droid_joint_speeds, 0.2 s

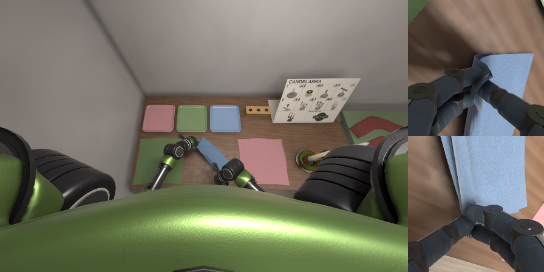R joints -42 -36 118 24 -79 90, 188 -116 53, 20 -20 -96, 58 -77 28, 0, tips 0 -11 144, 12 -2 145, -12 2 145. L joints -22 -25 106 34 -35 136, 361 54 54, 17 -17 -97, 68 -69 24, 0, tips 0 8 144, 12 -2 146, -12 -1 146. Torso joints 718. Base. Head 0 69. Camera 86 -1 937, 36 0 -93, 0 -100 0

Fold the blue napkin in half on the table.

[-0.38, 0.05, -0.18, 0.00, 0.24, 0.24, 1.00, 0.000, 0.000, 0.000, 0.000, 0.000, 0.000, 0.000, 0.000, 0.000, 0.12, -0.09, -0.10, 0.30, 0.08, -0.39, 1.00, 0.000, 0.000, 0.000, 0.000, 0.000, 0.000, 0.000, 0.000, 0.000, 0.000, 0.000, 0.000, 0.00, 0.00, 0.00]
